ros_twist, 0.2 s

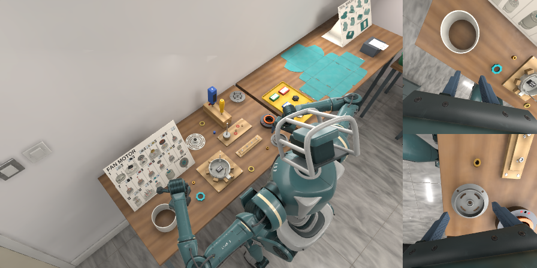R 310 -305 836, 0 0 -100, 96 29 0, 98. L 320 414 961, 0 0 -100, 39 -92 0, 43. Base. Camera -100 600 2147, 46 -35 -82, -66 -75 -4

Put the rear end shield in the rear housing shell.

right_twist: {linear: {x: 0.000, y: 0.011, z: -0.088}, angular: {x: 0.00, y: 0.00, z: 0.00}}
right_gripper: {position: 0.098}
left_twist: {linear: {x: 0.000, y: 0.000, z: 0.000}, angular: {x: 0.00, y: 0.00, z: 0.00}}
left_gripper: {position: 0.043}
cmd_vel: {linear: {x: 0.000, y: 0.000}, angular: {z: 0.00}}
